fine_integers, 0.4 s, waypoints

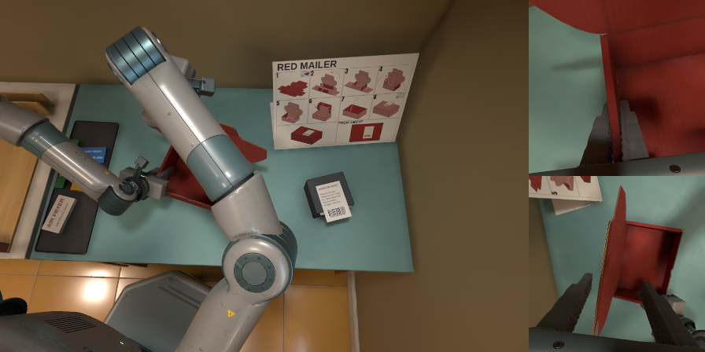R 643 -15 1153, 20 3 -98, -97 -15 -20, 69. L 581 125 832, 61 10 -79, 12 -99 -3, 10. Base. Camera 394 -320 1759, 31 15 -94, 44 -90 0
64260,-1512,115339,-22633,19421,-1902,6911,58122,12458,83211,-28988,-1558,-9993,999,0,0,0

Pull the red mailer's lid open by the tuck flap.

68652,-1430,108275,-22487,19567,-1979,2498,58172,12666,82762,-28868,-1538,-9841,753,-8,2,-3
